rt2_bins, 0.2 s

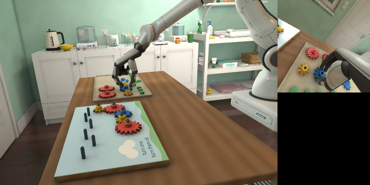R 686 -292 42, 0 0 -100, 96 -27 0, 30, tips 22 40 177, 34 92 178, 9 92 178, -14 57 94, -30 55 85. Base. Camera 797 786 348, -15 -94 -31, -98 18 -5

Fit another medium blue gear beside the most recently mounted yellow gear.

0 128 128 125 128 128 128 198 128 128 128 128 128 128 128 128 128 128 128 128 128 128 128 128 128 128
